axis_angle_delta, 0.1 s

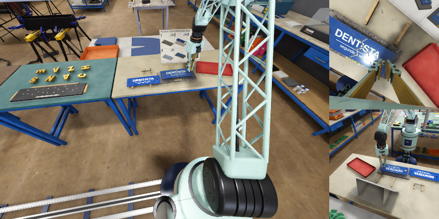R 909 -167 956, 0 0 -100, 41 -91 0, 15. Base. Camera 52 199 1565, 57 -9 -82, -15 -99 0

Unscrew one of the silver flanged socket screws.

position: 0.0 0.0 -0.1; rotation: 0.00 0.00 -1.00 19.2
base: 0.0 0.0 0.0
